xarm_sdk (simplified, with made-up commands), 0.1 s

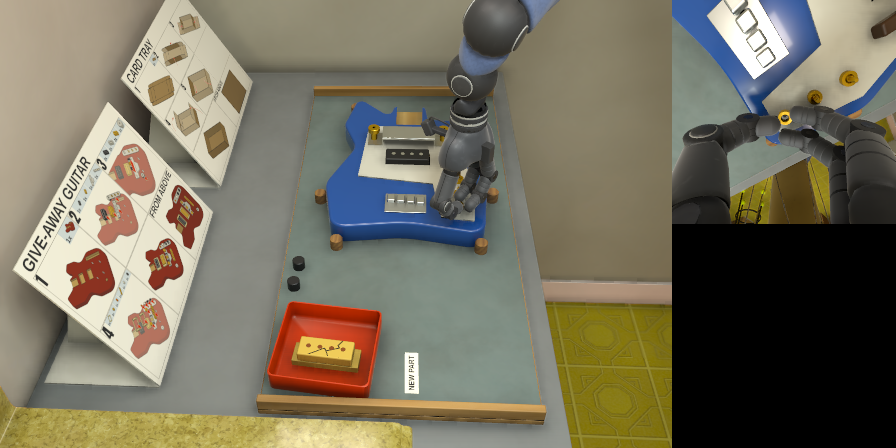R 660 -208 69, -1 0 -100, -38 -93 0, 3, tips 0 -16 159, 15 16 161, -15 5 159. Base. Camera 490 762 911, 29 -68 -67, -93 -35 -5
arm.set_servo_cartesian([660.2, -208.5, 69.4, 179.9, 0.6, -22.3])
arm.set_gripper_position(18)
arm.move_thumb(0.0, -15.7, 159.1)
arm.move_index(15.2, 15.7, 160.9)
arm.move_middle(-15.2, 4.6, 158.6)
base.move(0.0, 0.0, 0.0)

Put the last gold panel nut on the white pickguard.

arm.set_servo_cartesian([659.4, -208.0, 68.9, 179.9, 0.6, -22.3])
arm.set_gripper_position(0)
arm.move_thumb(0.0, -10.9, 156.7)
arm.move_index(15.2, 9.2, 157.6)
arm.move_middle(-15.2, 4.7, 158.7)
